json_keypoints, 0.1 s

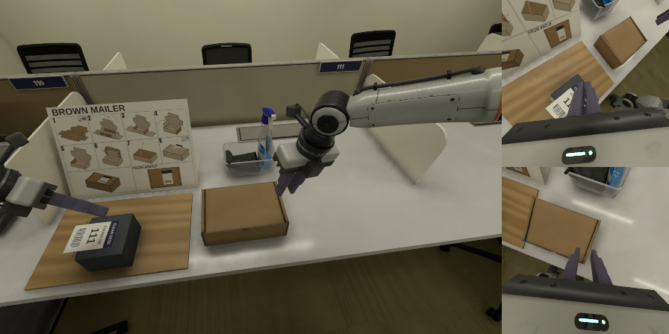R 519 -151 908, 17 17 -97, 22 -97 -13, 27. L 508 308 911, 19 -53 -83, -50 -78 38, 6. Base. Camera 151 -11 1366, 71 -9 -70, -13 -99 0
{"right": {"points": [498.1, -170.6, 1024.5, 513.9, -128.2, 911.0, 524.1, -173.2, 905.1]}, "left": {"points": [485.3, 371.5, 1010.8, 501.2, 297.8, 916.5, 514.2, 318.0, 906.5]}, "base": [0.0, 0.0, 0.000]}

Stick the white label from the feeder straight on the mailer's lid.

{"right": {"points": [499.3, -189.9, 1027.4, 524.1, -145.8, 916.1, 524.7, -191.6, 907.8]}, "left": {"points": [474.7, 442.7, 993.4, 492.7, 352.8, 913.6, 503.5, 382.7, 891.7]}}
